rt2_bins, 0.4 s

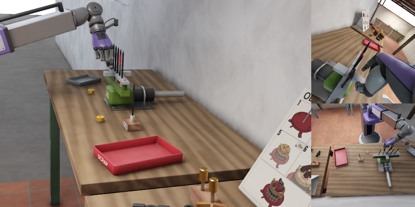R 763 -126 173, 17 -4 -98, -26 -97 0, 18, tips 15 22 122, 15 73 123, 6 36 87, -9 31 79, -19 32 71. Base. Camera -19 -1602 536, 54 79 -30, 83 -55 7

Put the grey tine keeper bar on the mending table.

0 132 127 108 128 128 128 222 128 132 129 128 124 128 128 128 128 128 128 128 128 128 128 128 128 128
